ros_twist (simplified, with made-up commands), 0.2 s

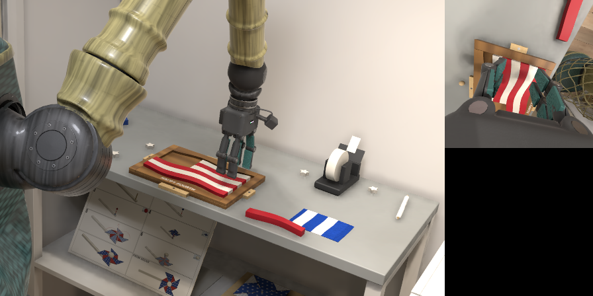R 622 -448 75, 1 2 -100, -91 41 0, 58. Camera -892 -555 782, 91 8 -40, 13 -99 10

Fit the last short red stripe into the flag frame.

twist: {linear: {x: -0.225, y: -0.167, z: 0.003}, angular: {x: -0.06, y: 0.00, z: 0.43}}
gripper: {position: 0.058}
